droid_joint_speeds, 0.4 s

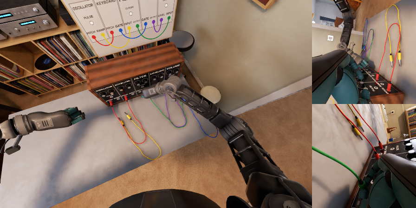R joints 41 26 -54 97 -116 56 109, 541 22 910, 53 17 -83, -31 95 -1, 3, tips 19 34 106, 18 58 108, 7 45 62, -11 43 56. L joints 85 112 -89 136 128 -45 -107, 381 329 1078, 65 -10 -75, 14 99 -1, 14, tips 17 -27 107, 17 -67 108, 6 -43 75, -10 -40 66. Torso joints 457. Base. Head -5 68. Camera 216 -5 1515, 37 -3 -93, -8 -100 0

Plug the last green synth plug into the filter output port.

[-0.04, 0.01, 0.01, 0.05, -0.07, -0.03, 0.09, 0.97, 0.000, -0.022, 0.008, -0.004, 0.022, 0.010, 0.000, 0.000, 0.000, 0.000, 0.000, 0.000, 0.00, 0.00, 0.00, 0.00, 0.00, 0.00, 0.00, 0.86, 0.000, 0.000, 0.000, 0.000, 0.000, 0.000, 0.000, 0.000, 0.000, 0.000, 0.000, 0.000, 0.000, 0.000, 0.000, 0.000, 0.00, 0.00]
